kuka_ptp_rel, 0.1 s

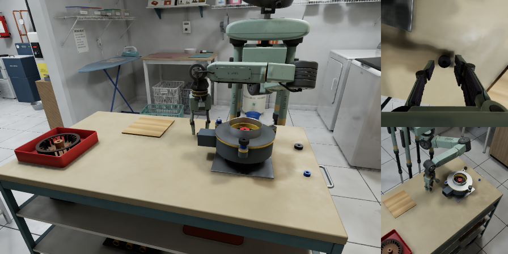R joints -27 108 80 118 70 90 -111, 560 -238 40, 0 0 -100, 31 -95 0, 45. Torso joints 620. Base. Camera 1412 -30 456, -87 -26 -42, -27 96 -3

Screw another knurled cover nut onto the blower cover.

PTP_REL {A1 0.03, A2 -0.27, A3 0.54, A4 0.13, A5 0.51, A6 -0.35, A7 -0.01}
